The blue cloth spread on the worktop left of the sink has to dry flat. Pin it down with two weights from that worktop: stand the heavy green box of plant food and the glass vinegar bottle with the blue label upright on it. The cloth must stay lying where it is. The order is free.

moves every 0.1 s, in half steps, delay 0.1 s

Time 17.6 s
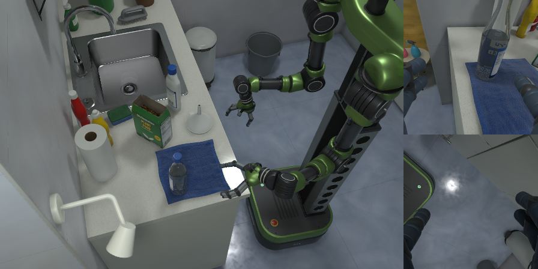C555 R553884549474596504418476551101t500442648i512560648m488560648e639825561 L525815418406534497497500600107t500563646i512439647m488439647e642827452

R453358490478564515500t500504500i500497500m500497500
R446362486474560512500t500490498i500507498m500507498
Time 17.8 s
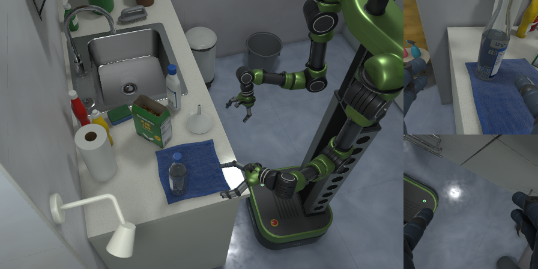C555 R550871548470595504432475570096t500444648i512557649m488557649e641825561 L525815418406534497497500600107t500563646i512439647m488439647e642827452

R441364482473556509500t500494498
R437366479473552507500
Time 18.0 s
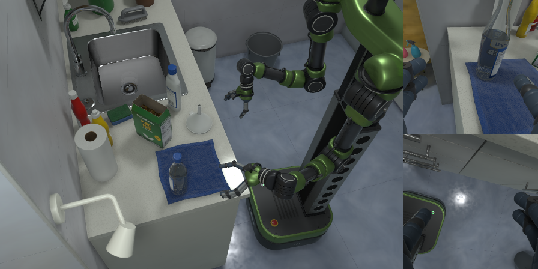C555 R545859547467594503448479583101t500441647i512560648m488560648e638825560 L525815418406534497497500600107t500563646i512439647m488439647e642827452

R432368476474546506500
R429372473472544503500
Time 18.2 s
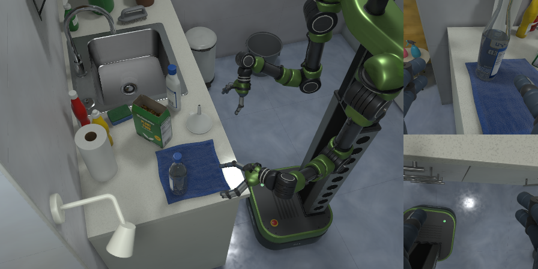C555 R540847545465594501463485592111t500436646i512563647m488563647e632826560 L525815418406534497497500600107t500563646i512439647m488439647e642827452

R424376468473540499500
R420382465474538497500
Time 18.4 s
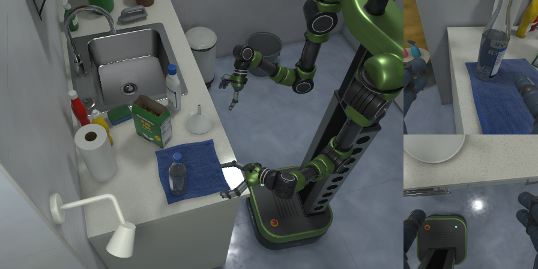C555 R533835543464593498476492597112t500435645i512564647m488564647e623827560 L525815418406534497497500600107t500563646i512439647m488439647e642827452

R416386459474534495500
R412390456475534491500
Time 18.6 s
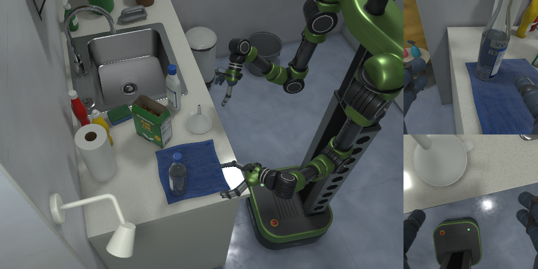C555 R526824539464593495488500599112t500435645i512564647m488564647e611826560 L525815418406534497497500600107t500563646i512439647m488439647e642827452

R407394451478532490500
R404402448478530488500
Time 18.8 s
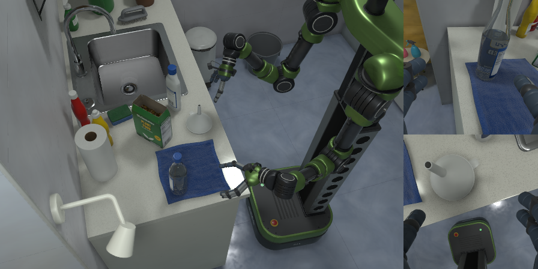C555 R518815535466594492499508600112t500435645i512564647m488564647e599824559 L525815418406534497497500600107t500563646i512439647m488439647e642827452

R399410444483528487500
R393418441483526485500
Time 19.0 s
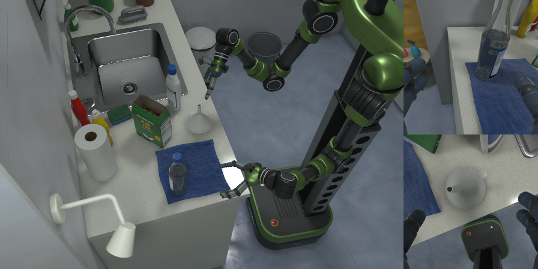C555 R509806531469594489509515599112t500435645i512564647m488564647e586820558 L525815418406534497497500600107t500563646i512439647m488439647e642827452

R386430437488526482500
R381442434490526483500
